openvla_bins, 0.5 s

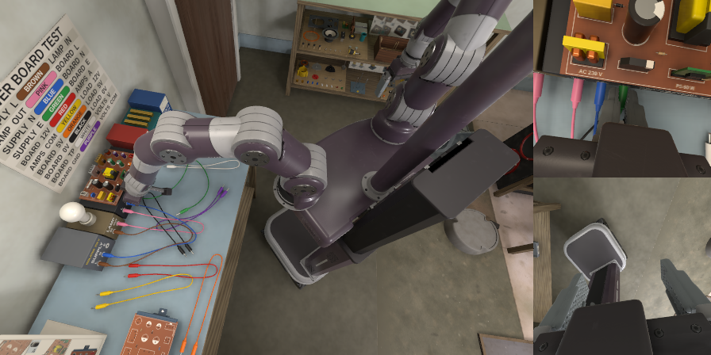R 457 -320 896, -3 44 90, 97 -20 13, 94. L -468 65 868, -51 28 81, 20 -88 43, 11. Base. Camera 872, 4 -44 -90

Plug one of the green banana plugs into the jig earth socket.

128 128 128 128 128 128 255 130 128 127 129 128 128 69 128 128 128
